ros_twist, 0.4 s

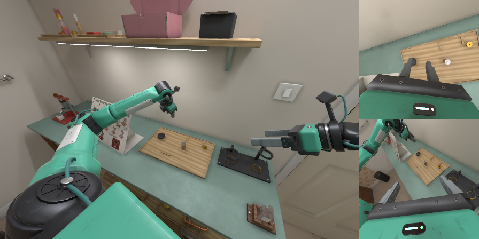R 510 -16 385, 13 81 -58, 91 -33 -25, 110. L 621 453 244, 39 15 -91, -23 -94 -25, 37. Base. Camera 128 51 657, 67 45 -58, 56 -83 0

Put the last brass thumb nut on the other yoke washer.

right_twist: {linear: {x: 0.000, y: 0.000, z: 0.000}, angular: {x: 0.00, y: 0.00, z: 0.00}}
right_gripper: {position: 0.110}
left_twist: {linear: {x: 0.040, y: -0.137, z: -0.094}, angular: {x: -0.36, y: -0.11, z: 0.60}}
left_gripper: {position: 0.040}
cmd_vel: {linear: {x: 0.000, y: 0.000}, angular: {z: 0.000}}
